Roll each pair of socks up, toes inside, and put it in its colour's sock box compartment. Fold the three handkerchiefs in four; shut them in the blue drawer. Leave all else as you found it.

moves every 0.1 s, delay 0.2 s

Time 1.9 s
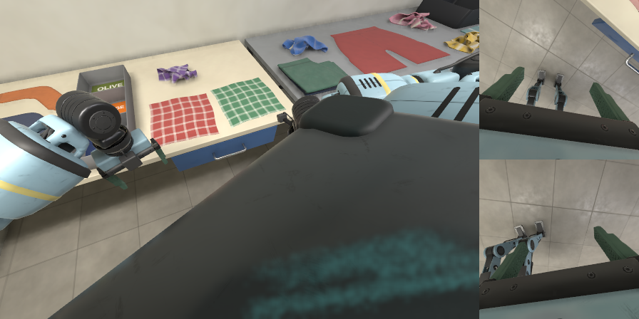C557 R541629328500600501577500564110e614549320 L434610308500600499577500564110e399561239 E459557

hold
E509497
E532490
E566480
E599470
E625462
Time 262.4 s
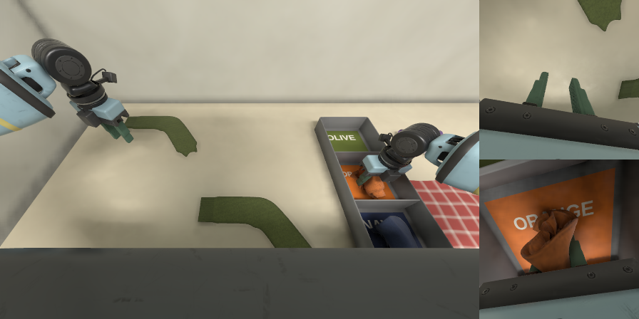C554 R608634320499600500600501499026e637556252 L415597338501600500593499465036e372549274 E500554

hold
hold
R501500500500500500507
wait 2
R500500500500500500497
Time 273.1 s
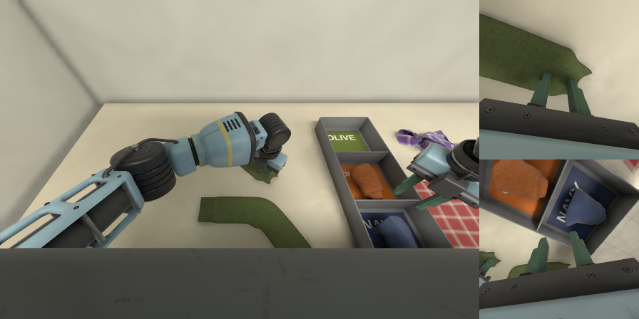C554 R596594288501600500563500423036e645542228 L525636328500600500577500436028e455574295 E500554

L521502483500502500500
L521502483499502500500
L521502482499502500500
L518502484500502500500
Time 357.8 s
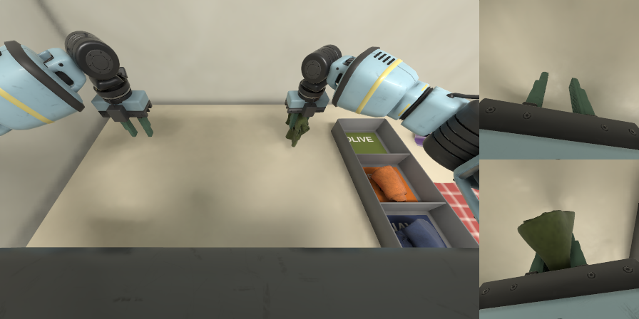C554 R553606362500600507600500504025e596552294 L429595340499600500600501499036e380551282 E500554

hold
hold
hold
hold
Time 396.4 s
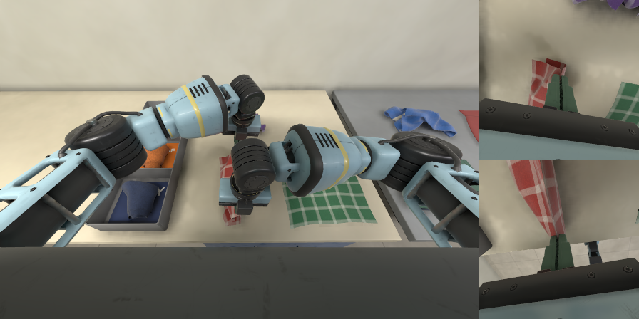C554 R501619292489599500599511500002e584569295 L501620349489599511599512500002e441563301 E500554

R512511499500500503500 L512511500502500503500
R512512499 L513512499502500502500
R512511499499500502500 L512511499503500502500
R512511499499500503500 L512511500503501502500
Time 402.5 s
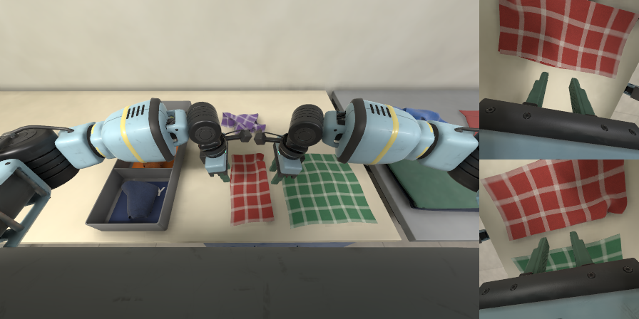C554 R527620320482598500500500600036e606558288 L491620320517599500499500400036e407564296 E500554

R500500500 L500500500
R497503502500500499500 L504503500
R493506504500499498500 L508507499500499501500
R490511505500498498500 L510512499500498502500
R488514506500498498503 L511515499500497503503
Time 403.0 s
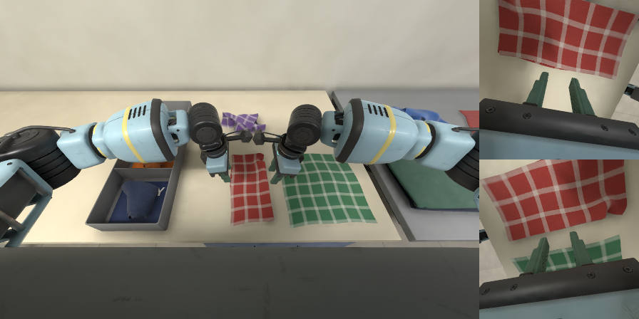C554 R526621321484599500500500600036e604558289 L492621319517599500500500400036e409565297 E500554

R490517505500498497500 L510518498500497503500
R493517504500498497500 L507519499500497502500
R496518501500498498500 L504519500500498501500
R499518500 L501519500
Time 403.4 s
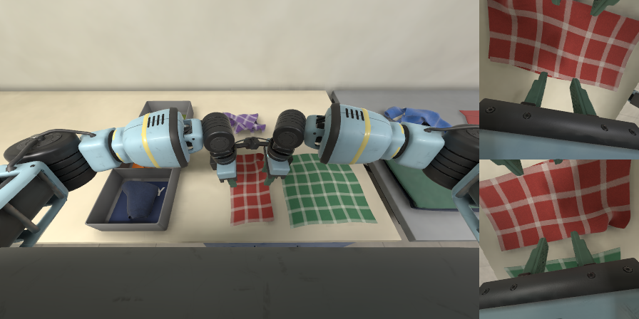C554 R522628323488599499496500600039e598562292 L496629319513599500504500400039e415569297 E500554

R501516500e498504500 L500517499
R500512500 L500512500
L500506500
R500502500500500500497
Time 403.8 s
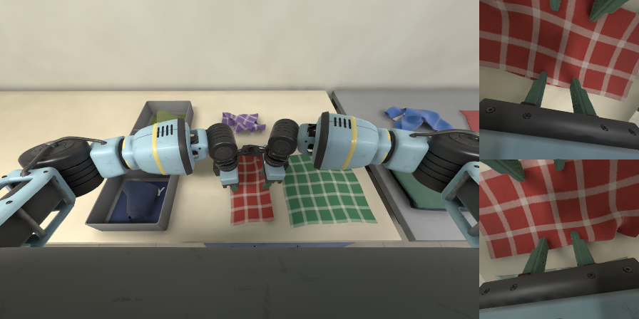C554 R521635323488599499495500600039e596564292 L497636319513599500505500400039e416572296 E500554

hold
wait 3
L500501500
R500502500 L500502500
R499503500500500500503 L500503500
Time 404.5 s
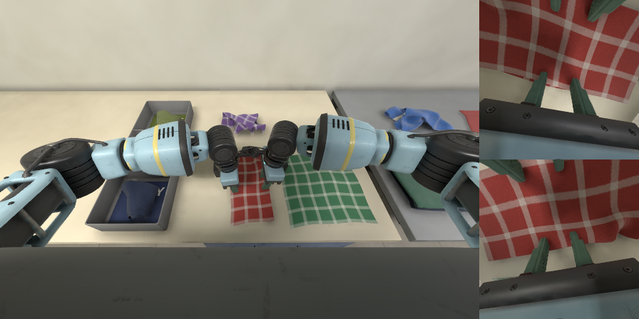C554 R521635323488599499495500600036e596564292 L497636319513599500505500400039e416572296 E500554

R499503500 L500503500
R500503500500500500497 L501503500
R500503500 L501504500500500500497
R500504500500500500493 L500504500500500500492
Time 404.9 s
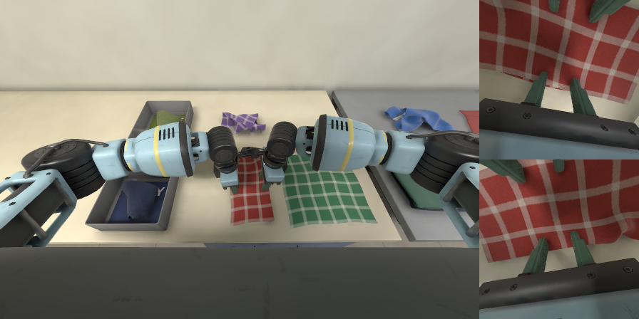C554 R521636323488599499495500600039e596565292 L497637319513599501505500400039e416573296 E500554

R500504499
L499503501
R500503499
R500503499499500500493 L499503501500500501494
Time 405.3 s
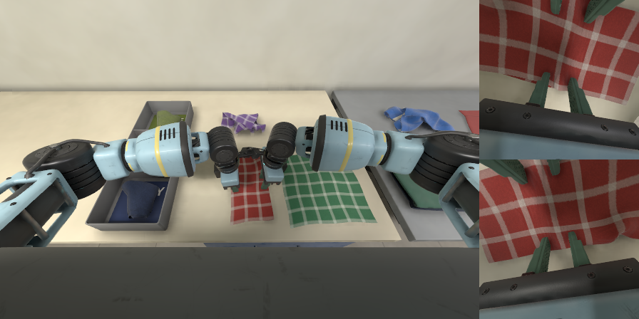C554 R521636323488599500495499600032e596565292 L497637319513599500505500400031e416573296 E500554

hold
hold
hold
R501503499500500500494 L499503501501500500493
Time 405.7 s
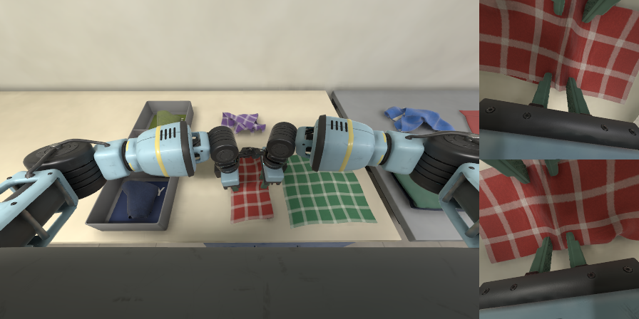C554 R521636323488599500495499600025e596565292 L497637319512599500505500400026e417573296 E500554

hold
R501503499499500500500
hold
R500503499499500500493 L499503500500500500494
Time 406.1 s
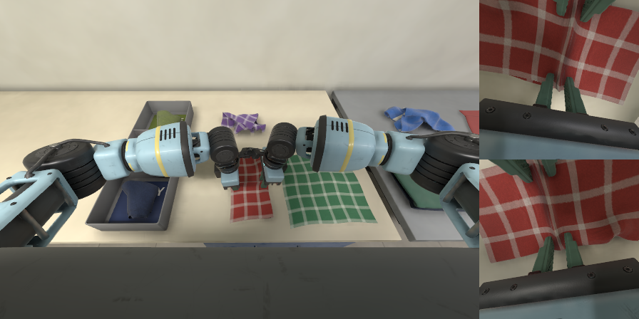C554 R521636323488599500495499600019e596565292 L497637319512599501504500400019e417573296 E500554

hold
hold
hold
R501504499499500500494 L499503501500499500493
R501503500499500500494 L499504501500499500493
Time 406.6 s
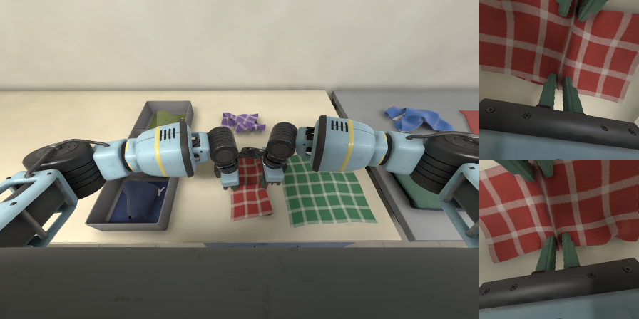C554 R521636323488599500495499600013e596565292 L497637319513599501504500400013e416573296 E500554

L499503501500500500495
hold
hold
R501504499500500499490
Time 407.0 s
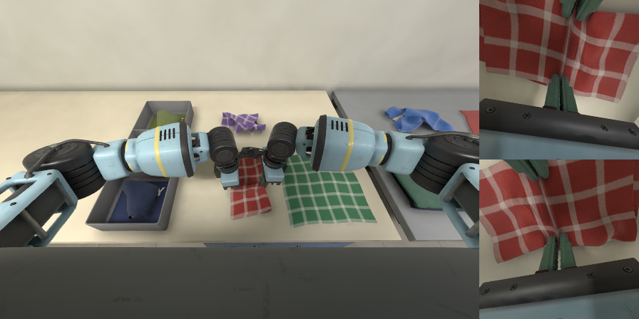C554 R521636323488599500495500600006e596565292 L497637319513599501505500400002e416573296 E500554

L499504501
R501503499
hold
L499503500
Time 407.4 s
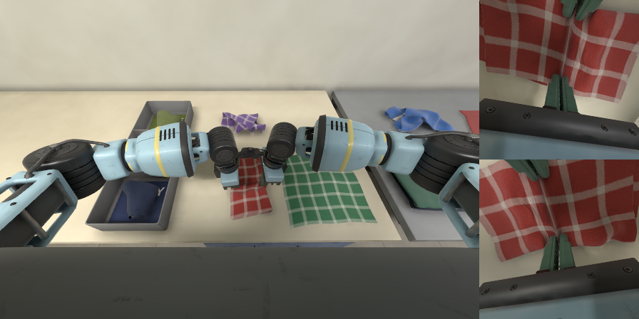C554 R521636323489599500495499600004e596565292 L497637319513599501505500400002e416573296 E500554

hold
R500504500
hold
hold
L500500501
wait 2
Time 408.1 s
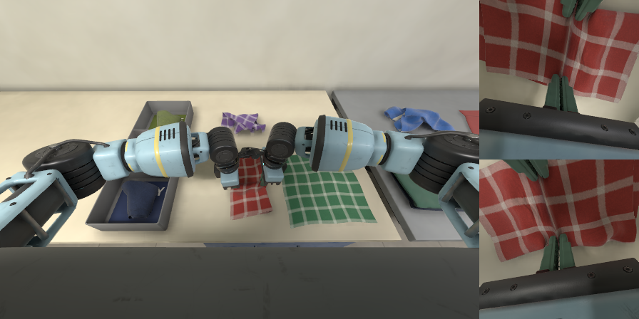C554 R521636323489599500495499600004e595565292 L497637319513599501505500400002e416573296 E500554

L500501500
L500501500500500500511
hold
hold
hold
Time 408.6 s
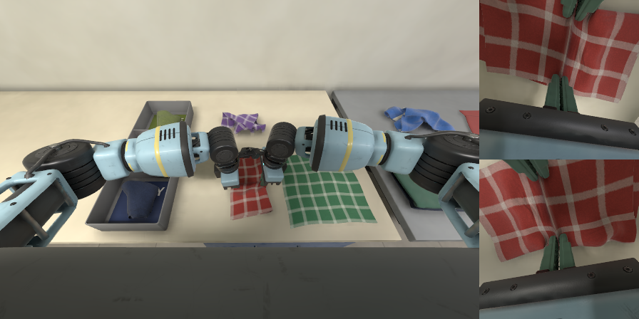C554 R521636323489599500495499600004e595565292 L497637319513599501505500400011e416573296 E500554

L500501500500500500513
hold
L500501500500500500513
hold
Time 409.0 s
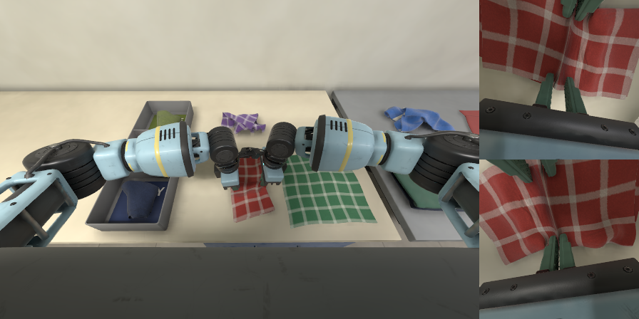C554 R521636323489599500495499600004e595565292 L497637319513599501505501400026e416573296 E500554

hold
hold
R501499499 L499500501500500500504
R500494499499500501500 L499500500499500500507
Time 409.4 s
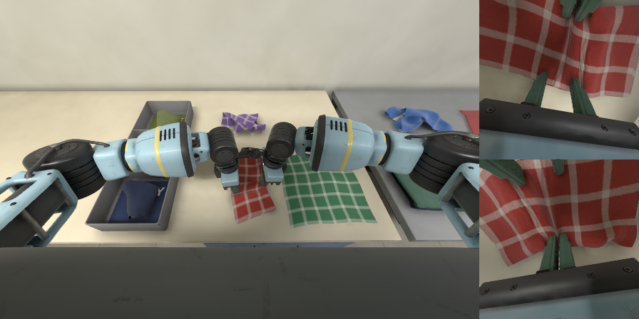C554 R521636323489599500495499600004e595565292 L497637319513599501505501400039e416573296 E500554

R500490500 L499498500
R500488500 L500496500500500501504
R499488500 L500495500
R499489500 L500496500
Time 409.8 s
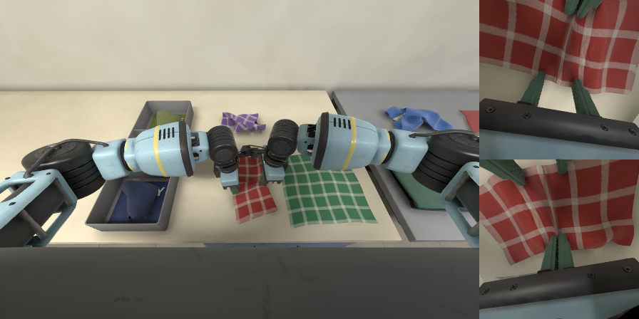C554 R521633323488599499495500600002e597563292 L497636319512599500505500400050e416572296 E500554

R499493500
L500499500
hold
hold
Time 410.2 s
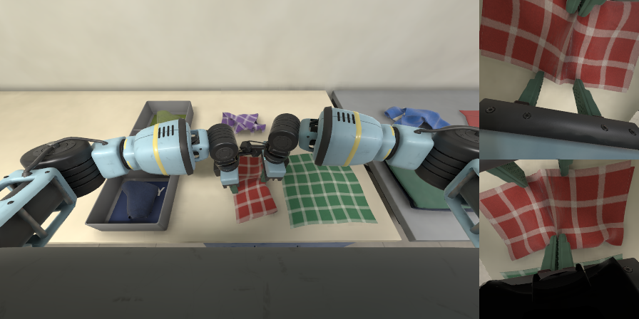C554 R521629323488599499495500600002e597562292 L497635319512599501505500400050e416572296 E500554

L504501501
L508502502500499499500
L508504501
L505506501
L502505500
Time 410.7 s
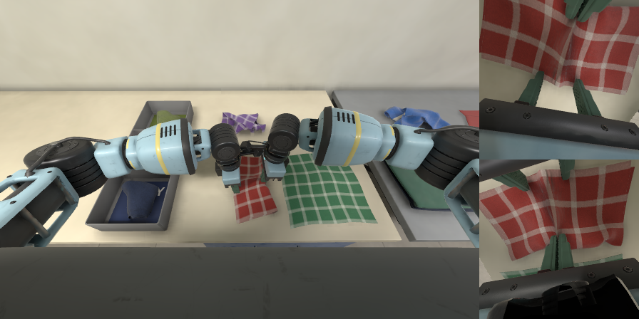C554 R521629323488599499495500600002e597562292 L499635319513599501506500400050e418573297 E500554

hold
hold
hold
hold
L500501500
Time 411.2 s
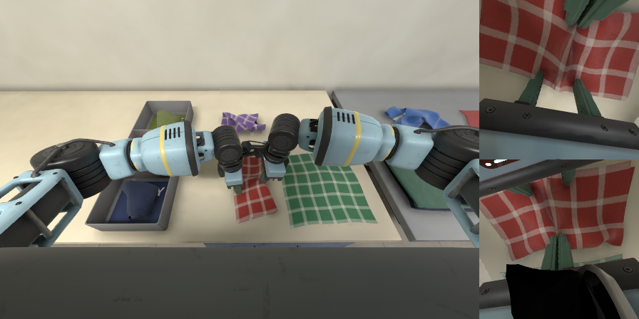C554 R521630323488599499495500600002e597562292 L500637319513599501506500400050e419573296 E500554

L500503500
L500504500
L500504500
hold
L500504500500500500490
hold
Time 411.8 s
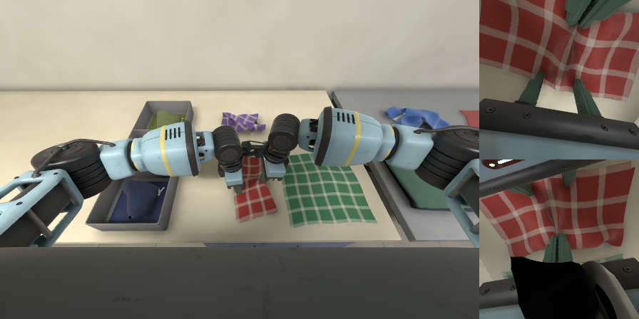C554 R521630323488599499495500600002e597562292 L500637319513599500505500400050e419573297 E500554

hold
hold
L500503500500500500490
L500503500500500500490
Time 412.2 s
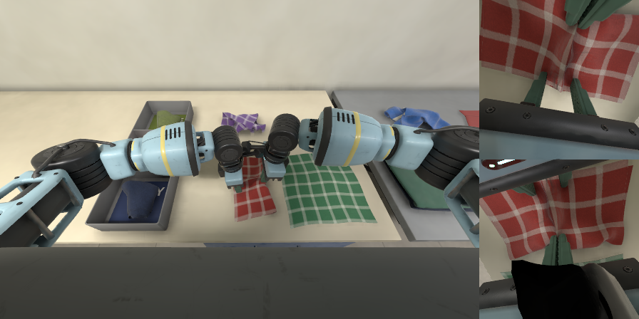C554 R521630323488599499495500600002e597562292 L500637319513599500505500400040e419573297 E500554

hold
hold
L499503501500500500490
L499504501500500500490
hold
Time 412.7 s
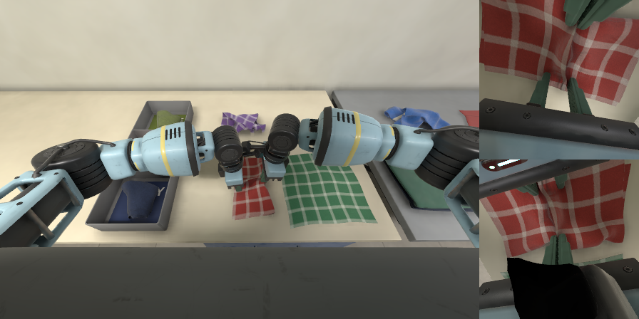C554 R521630323488599499495500600002e597562292 L500637319513599500505499400027e419573297 E500554

hold
L499503500500500501492
hold
L500504500500500500493
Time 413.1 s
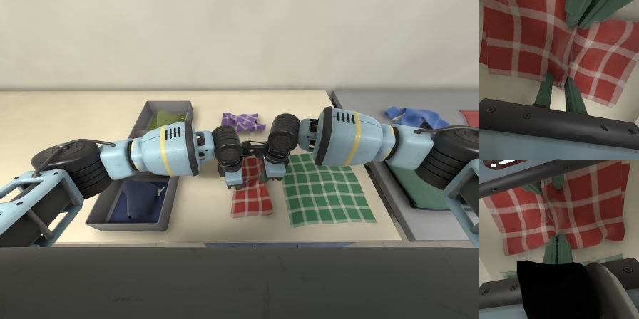C554 R521630323488599499495500600002e597562292 L500637319513599500505500400014e419573297 E500554

L499504500500500500493
L499503499500500500494
L499503499500500500494
L499504500500500500495
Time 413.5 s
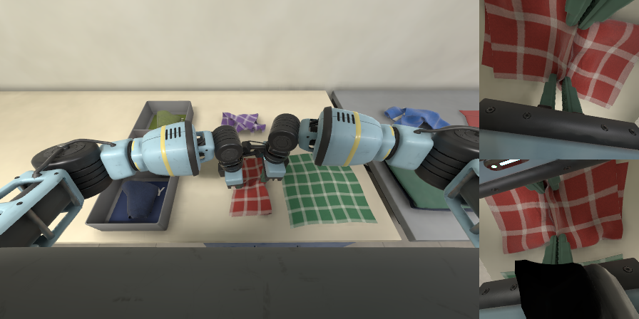C554 R521630323488599499495500600002e597562292 L500637319513599500505500400010e419573297 E500554

hold
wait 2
R501499501 L499498500
R502496500500501500500 L499492500500501501500
R502492500500502500500 L499484500500502501500
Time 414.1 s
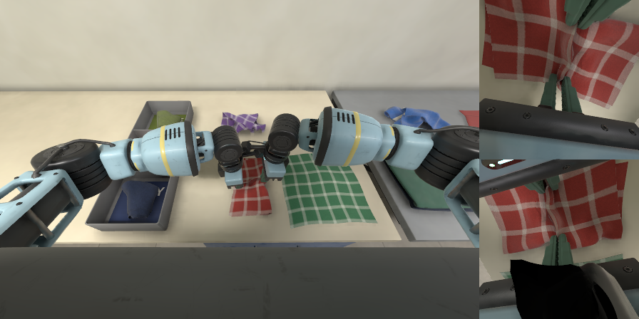C554 R521629323488599499495500600002e597562292 L500637319513599500505500400010e419573296 E500554

R502489499500503500500 L499477500500502501500
R501487499 L499475500500503500500
R500485499500502500500 L499474500500503500500
R499481500 L498474500
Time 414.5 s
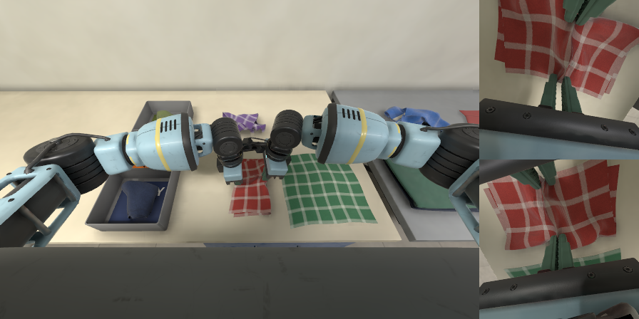C554 R521625322488599500499500600002e598560292 L499628319512599500502500400010e418569298 E500554

R499477500 L498474500
R498475500 L498474500
R497474500e499484503 L497475500
R495476500 L495477500
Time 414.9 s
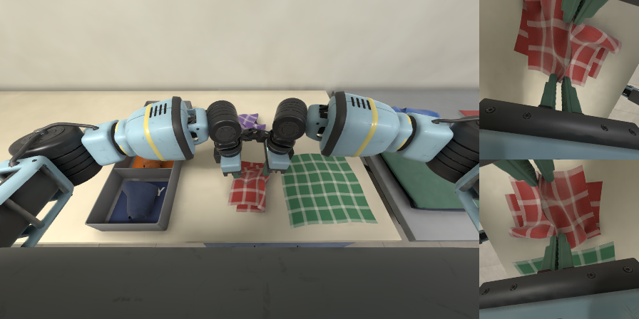C554 R521616322488599500500500600002e599556292 L498617319512599500500500400010e417564299 E500554

R492477500 L493479499
R487480500 L488480500
R483480501 L483480500e485487499
R479483501 L478483500e481488497
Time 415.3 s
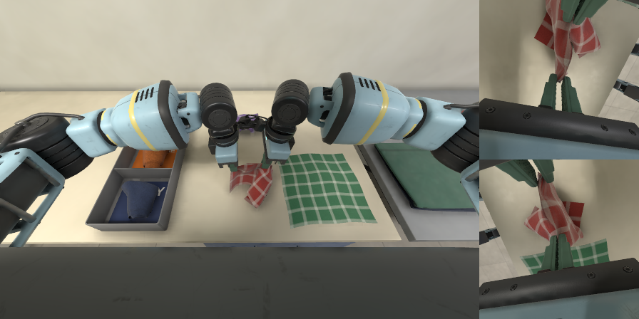C554 R517606322488599500500500600002e596551294 L495607320512599500500500400010e414560300 E500554

R476486501 L476486501e480491494
R475491501 L476491501e480495493
R476496501 L477496500e481497492
R477500500 L477500500
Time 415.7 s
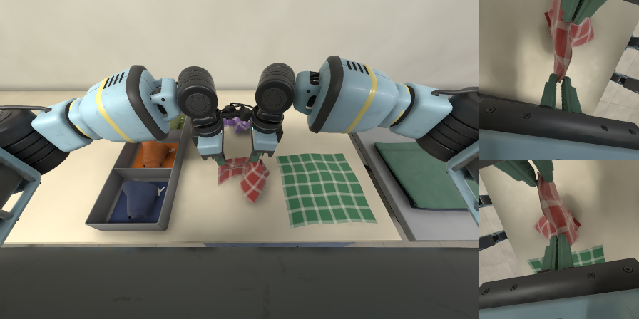C554 R508600323488599500500500600002e588547298 L485601320512599501500501400010e405555297 E500554

R477499501 L477499501
R476501501 L475502500
R475500500 L474500501
R474500500 L474500501
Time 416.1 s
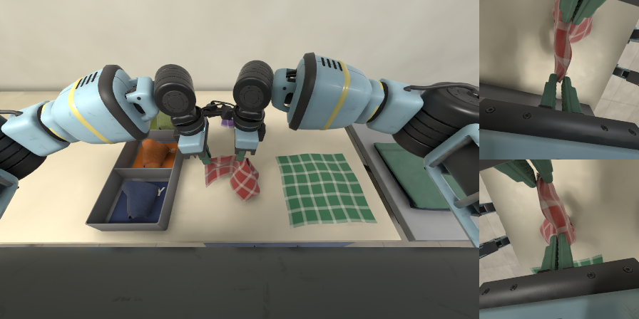C554 R499600323488599500500500600002e580548300 L477601320512599500500500400010e399555295 E500554

R474500500 L475500500
R478500501 L479500500
R485500501e486497501 L484500500
R493500500e493497501 L492500500
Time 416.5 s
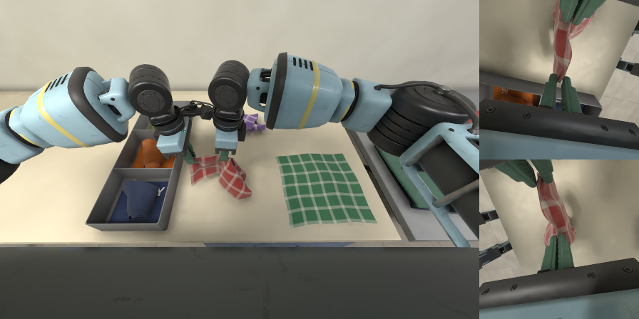C554 R488600324488599500500500600002e570548302 L466601321512599500500500400010e390555289 E500554

R498500500e500498500 L498500500
hold
hold
hold
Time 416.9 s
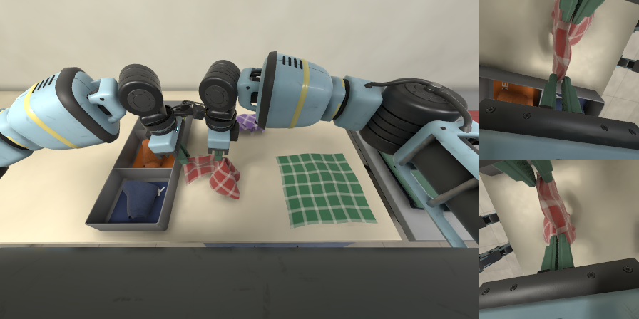C554 R485599324488599500500500600002e566547302 L463601321512599500500500400010e387555287 E500554

hold
hold
hold
hold
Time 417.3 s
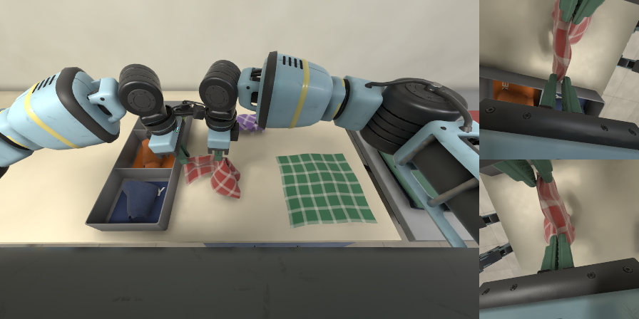C554 R485600324488599500500500600002e566547302 L463601321512599500500500400010e387555287 E500554

hold
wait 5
R500499501500497500500 L501499499500496500500
R500497503500492500500 L501497497500492500500
R501496505500488500500 L502495495500488500500
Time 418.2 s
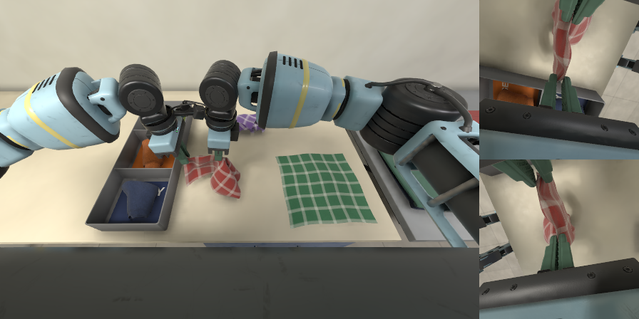C554 R485600324488599500498500600002e566547302 L463601321512599500502500400010e387555287 E500554

R501496506500485500500 L503495494500485500500
R501496506500483500500 L505495494500483499500e500496501
R500496506500482500500 L505495494500482499500
R500497507500482501500 L504496494499482499500
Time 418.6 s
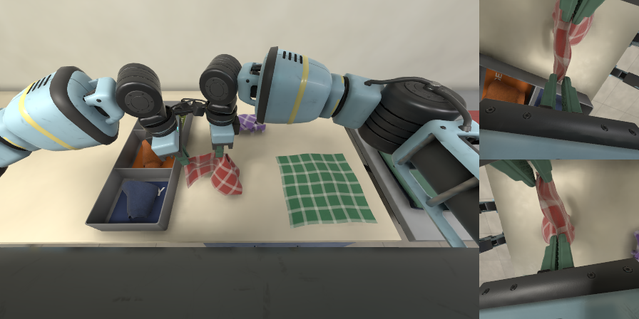C554 R486598326488599497477500597002e565546302 L464599318512599503523500403010e387554287 E500554

R499497507500483501500 L505497494499483500500
R499498506500483500500 L506497494500483500500
R498497506501483500500 L506497495500483500500
R498497506501482500500 L506498495500483500500
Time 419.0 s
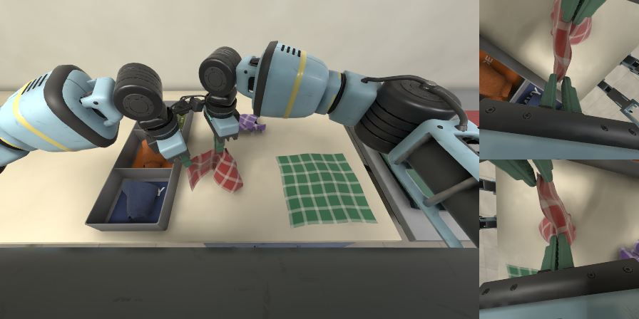C554 R485596329489599494453501588002e562546302 L466597315511599506548500412010e387554288 E500554

R498498506500482500500 L506499495500483500500
R499499506500483500500e491496500 L507499495500483500500
R498500506500483500500e492496499 L507499495500483499500
R498500505500483500500e491498499 L508500495500482500500
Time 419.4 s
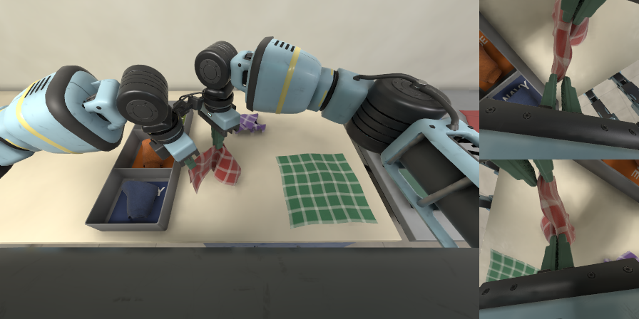C554 R485595331491599491431500573002e559546302 L469596313509599508569500427010e390554290 E500554

R496501503500482500500e490499499 L508501496500482500500
R496500504500482500500 L508500496500483500500
R496500504500483500500 L508500496499483500500
R496500503501483501500 L508500497500483500500
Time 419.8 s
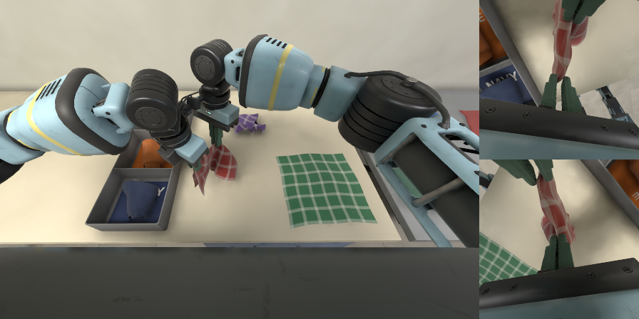C554 R483596333494599489415501552002e554545302 L472596311506599511585500448010e393555292 E500554

R496500502501482501500 L509500498500482500500e510498506
R496500502500483500500 L509500498500483499500
R496500502500483500500 L509500499500483499500
R496501502500483500500 L509501499500483500500
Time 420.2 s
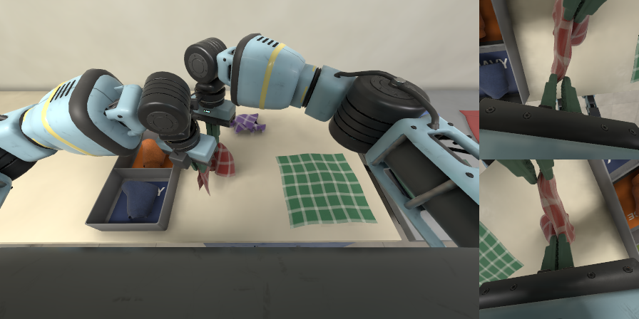C554 R482596335497599488404500529002e550545301 L476596310504599512596500471010e398555294 E500554

R496500502500483500500 L509500499500483500500
R496500501500486500500 L507500499500486500500
R497500500500490500500 L505500500500490500500
L503500500500495500500
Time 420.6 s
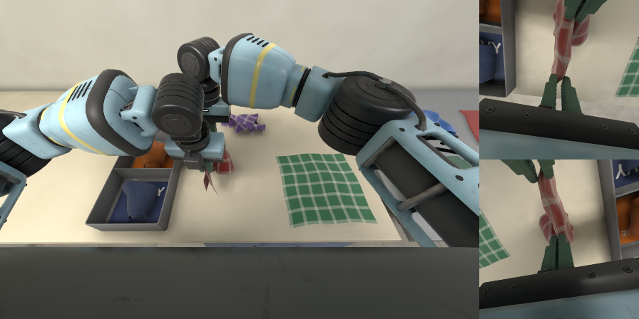C554 R480596335500599487400500505002e545545301 L479597310501599512600500495009e403556296 E500554

R500500500500498500500
hold
hold
hold
